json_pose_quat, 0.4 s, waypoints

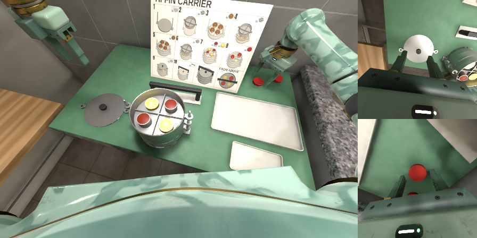R 554 -424 30, 0 0 -100, 88 48 0, 64. L 519 288 196, 0 0 -100, -36 -93 0, 52. Base. Camera 158 -5 436, 46 -4 -89, -8 -100 0
{"right": {"position": [0.554, -0.424, 0.030], "rotation": [0.002, -0.509, -0.860, -0.001], "gripper": 0.064}, "left": {"position": [0.519, 0.288, 0.196], "rotation": [0.001, 0.983, -0.184, -0.001], "gripper": 0.052}, "base": [0.000, 0.000, 0.000]}

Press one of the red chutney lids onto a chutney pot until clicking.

{"right": {"position": [0.554, -0.423, 0.026], "rotation": [0.000, -0.509, -0.861, 0.001]}, "base": [0.000, 0.000, 0.001]}
